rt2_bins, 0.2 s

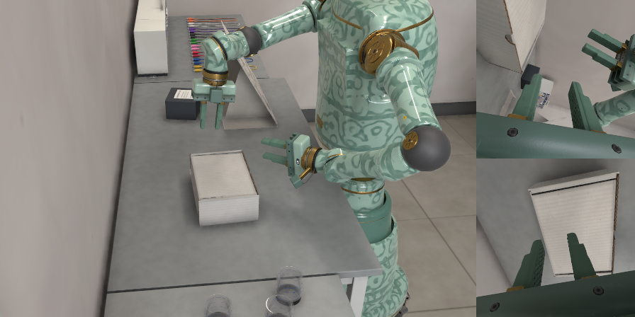R 503 119 201, 13 8 -99, -99 -6 -13, 30. L 355 186 150, 73 -67 -9, 12 1 99, 35. Base. Camera 624 1392 856, -13 -85 -51, -99 15 1

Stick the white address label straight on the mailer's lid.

0 128 128 128 128 128 128 185 128 128 128 128 128 128 173 128 128 128
